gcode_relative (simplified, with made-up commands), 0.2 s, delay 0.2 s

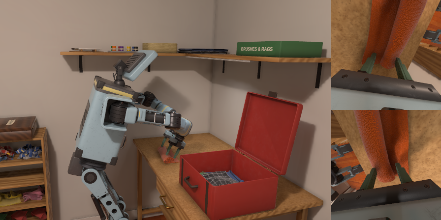R 431 30 41, -44 0 -90, 90 -1 -44, 54. L 445 209 38, -44 0 -90, -90 1 44, 54. Base. Camera -142 -1782 767, 27 94 -21, 96 -28 2

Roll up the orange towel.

T1 G91 G1 X-1.5 Y0.1 Z4.5 A-0.1 B-2.8 C0.1 S62.7
